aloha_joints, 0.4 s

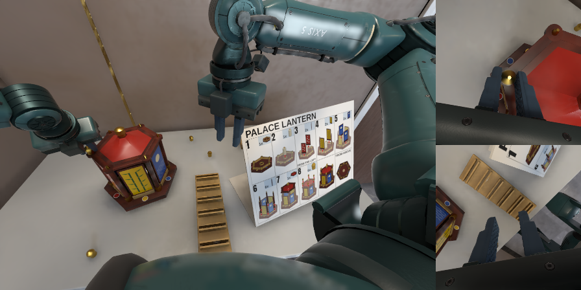R joints 113 53 -88 124 -66 99 -49, 338 -187 295, -1 0 -100, -85 -53 1, 28. L joints 119 26 -125 98 81 -57 77, 570 127 204, 51 4 -86, 3 -100 -2, 19. Torso joints 372. Base. Head -28 43. Camera 103 -39 526, 65 -34 -68, -46 -89 0
[2.069, 0.455, -2.184, 1.717, 1.418, -0.990, 1.343, 0.17, 1.973, 0.922, -1.530, 2.163, -1.157, 1.735, -0.851, 0.25, 0.372, 0.000, 0.000, 0.000, -0.482, 0.742]

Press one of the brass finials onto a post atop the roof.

[2.039, 0.450, -2.193, 1.712, 1.390, -0.975, 1.362, 0.00, 1.971, 0.918, -1.531, 2.158, -1.159, 1.735, -0.853, 0.25, 0.372, 0.000, 0.000, 0.000, -0.481, 0.742]
